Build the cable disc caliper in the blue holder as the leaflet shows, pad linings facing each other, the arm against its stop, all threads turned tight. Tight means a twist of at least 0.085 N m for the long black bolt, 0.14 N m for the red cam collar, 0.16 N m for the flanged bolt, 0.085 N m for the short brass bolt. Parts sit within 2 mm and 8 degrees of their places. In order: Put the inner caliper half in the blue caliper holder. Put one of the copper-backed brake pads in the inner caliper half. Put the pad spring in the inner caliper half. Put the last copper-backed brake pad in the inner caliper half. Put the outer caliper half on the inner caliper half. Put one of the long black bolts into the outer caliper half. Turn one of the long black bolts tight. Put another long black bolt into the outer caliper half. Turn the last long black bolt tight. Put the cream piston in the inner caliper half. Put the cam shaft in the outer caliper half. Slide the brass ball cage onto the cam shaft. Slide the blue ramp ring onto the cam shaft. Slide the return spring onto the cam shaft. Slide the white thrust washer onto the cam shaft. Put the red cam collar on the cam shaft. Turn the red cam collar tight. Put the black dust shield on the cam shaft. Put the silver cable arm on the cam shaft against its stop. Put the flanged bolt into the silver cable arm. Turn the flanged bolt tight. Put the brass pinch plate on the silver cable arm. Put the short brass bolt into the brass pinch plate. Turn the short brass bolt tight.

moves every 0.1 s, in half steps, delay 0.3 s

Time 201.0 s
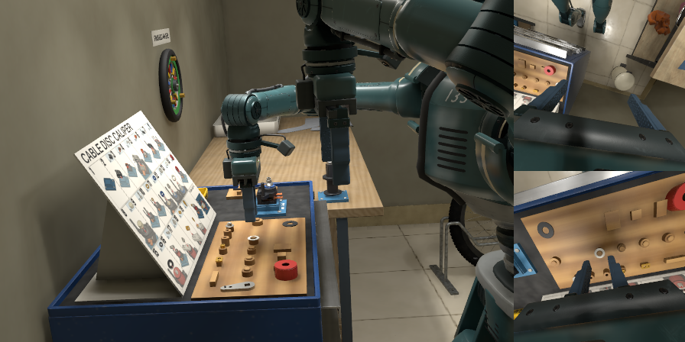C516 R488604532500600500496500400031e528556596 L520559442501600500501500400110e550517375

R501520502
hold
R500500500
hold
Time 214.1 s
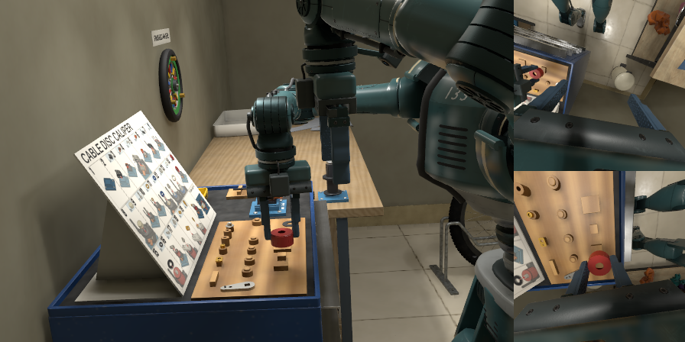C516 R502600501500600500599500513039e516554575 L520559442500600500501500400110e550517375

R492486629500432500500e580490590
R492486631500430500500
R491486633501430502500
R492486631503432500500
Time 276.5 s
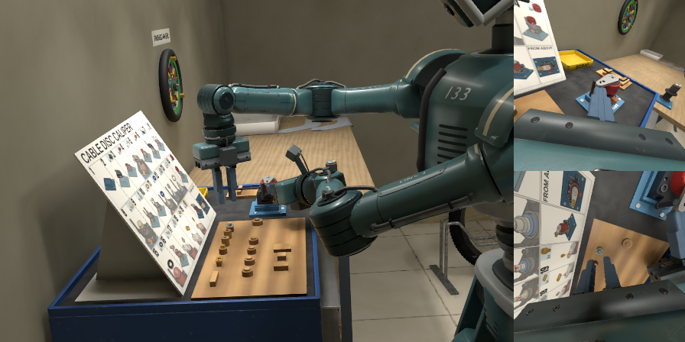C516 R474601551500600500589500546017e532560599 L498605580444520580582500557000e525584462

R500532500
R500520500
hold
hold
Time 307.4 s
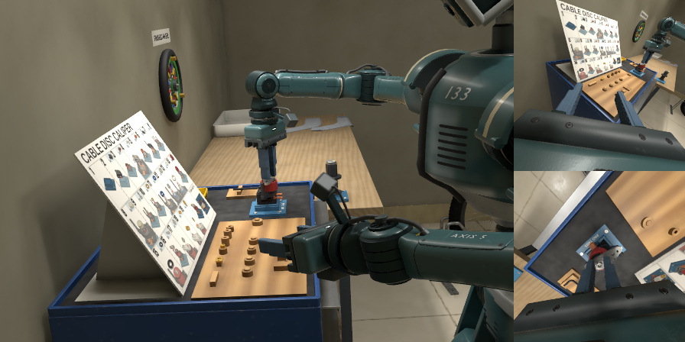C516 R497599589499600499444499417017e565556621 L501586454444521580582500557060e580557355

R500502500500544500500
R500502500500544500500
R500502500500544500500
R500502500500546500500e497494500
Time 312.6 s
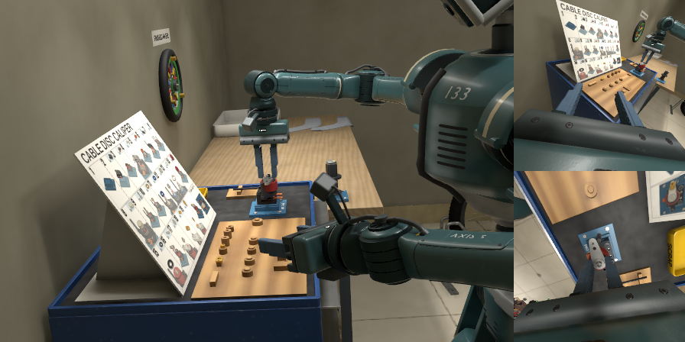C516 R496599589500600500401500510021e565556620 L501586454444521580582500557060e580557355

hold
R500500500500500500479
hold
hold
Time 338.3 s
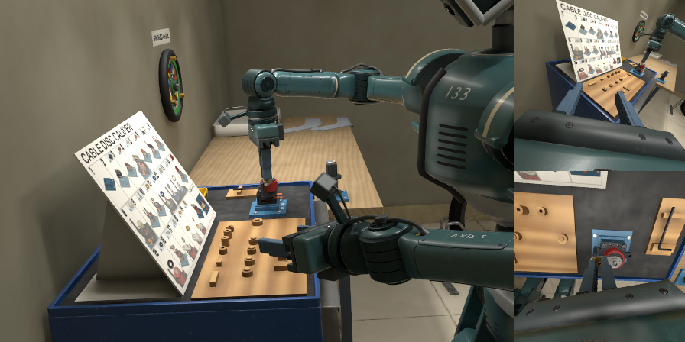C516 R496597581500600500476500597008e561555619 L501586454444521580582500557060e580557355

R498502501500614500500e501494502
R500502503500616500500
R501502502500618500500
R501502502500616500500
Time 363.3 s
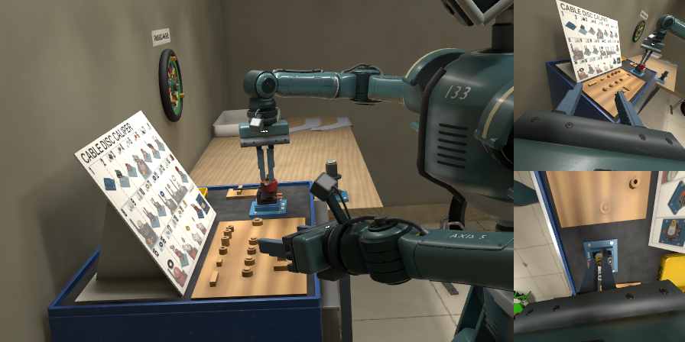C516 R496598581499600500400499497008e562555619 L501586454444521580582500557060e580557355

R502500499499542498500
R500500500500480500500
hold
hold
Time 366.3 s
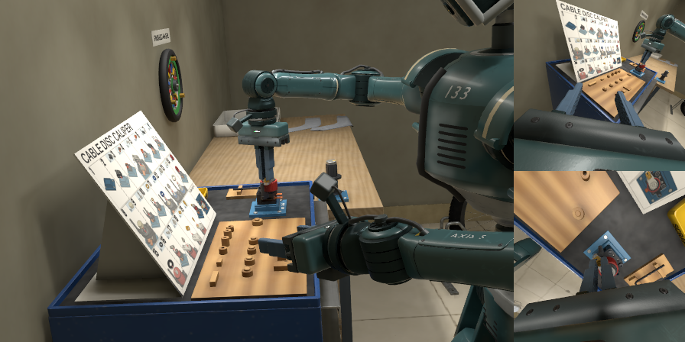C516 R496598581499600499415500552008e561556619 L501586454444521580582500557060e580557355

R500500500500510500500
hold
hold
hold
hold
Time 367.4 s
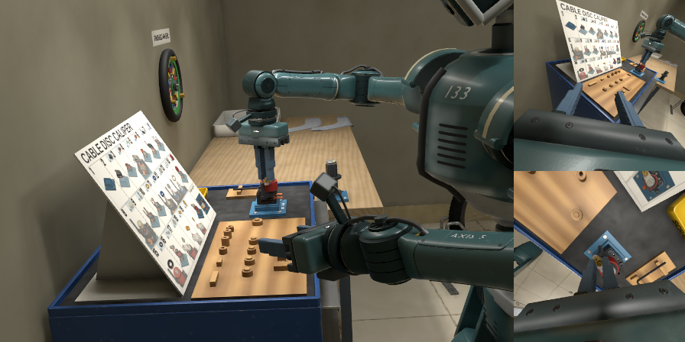C516 R496598581499600499417499556016e561556619 L501586454444521580582500557060e580557355

hold
R500484500
R503466503500500500540
R513454510500500500540
R524452519500500500540
R525460521500500500540
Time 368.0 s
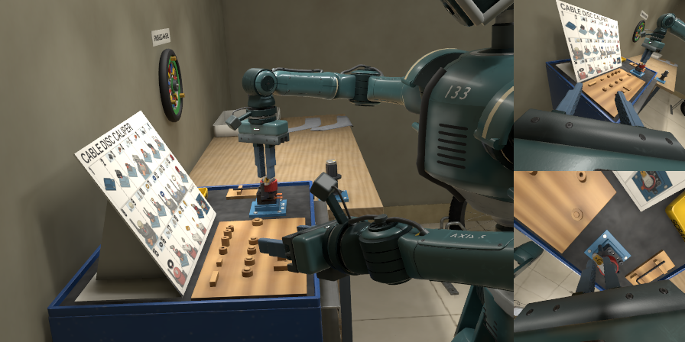C516 R496596582499600499417499556016e561556619 L501586454444521580582500557060e580557355

R521474516500500500536
R512488508
hold
R500500500
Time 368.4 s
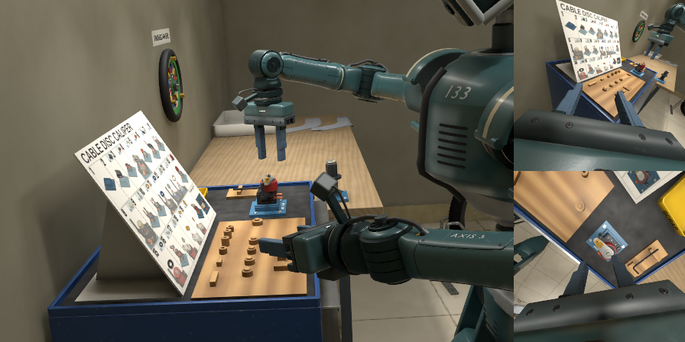C516 R500587585499600500417499556048e564553620 L501586454444521580582500557060e580557355

hold
hold
hold
hold
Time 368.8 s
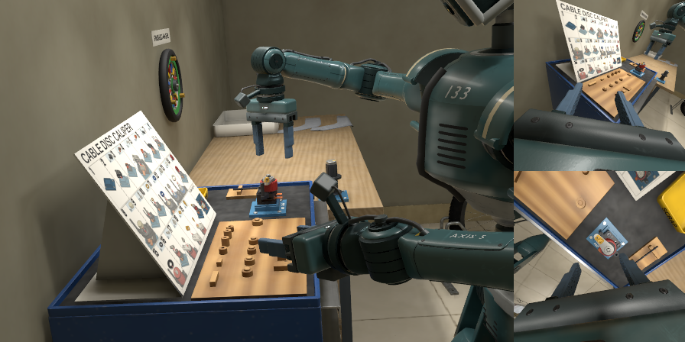C516 R501586586499600500417499556070e566553621 L501586454444521580582500557060e580557355

hold
hold
hold
hold
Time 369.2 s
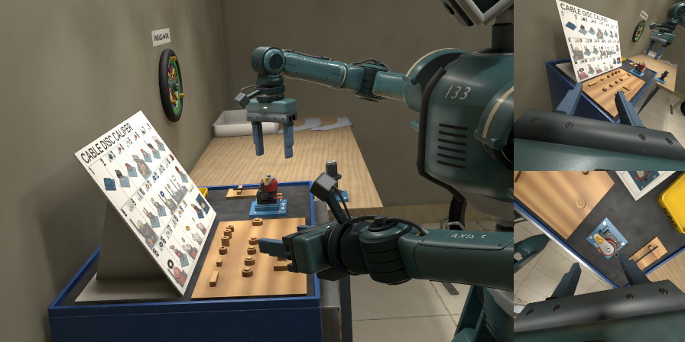C516 R501586586499600500417499556070e566553621 L501586454444521580582500557060e580557355

hold
hold
hold
hold
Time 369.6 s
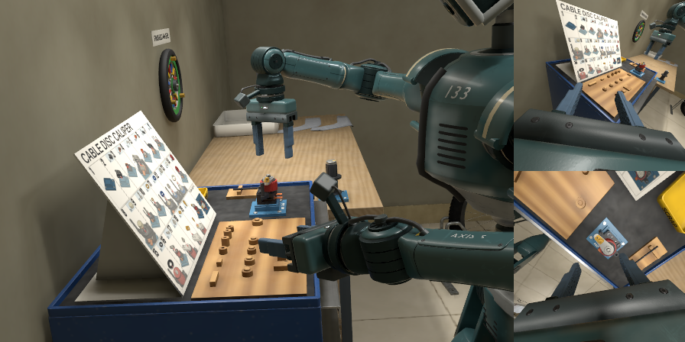C516 R501586586499600500417499556070e566553621 L501586454444521580582500557060e580557355

done
